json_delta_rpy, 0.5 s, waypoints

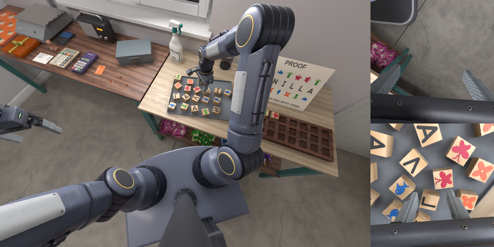R 509 -240 72, 0 0 -100, 98 20 0, 49. L 289 412 294, 0 0 -100, 0 100 0, 110. Base. Head -14 66. Camera 30 -14 709, 39 -10 -91, -25 -97 0

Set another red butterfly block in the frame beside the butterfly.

{"right": {"position": {"x": 19.0, "y": 23.1, "z": -14.8}, "rotation": {"roll": -0.1, "pitch": 0.0, "yaw": 3.4}}, "left": {"position": {"x": -0.3, "y": 0.1, "z": 0.0}}}
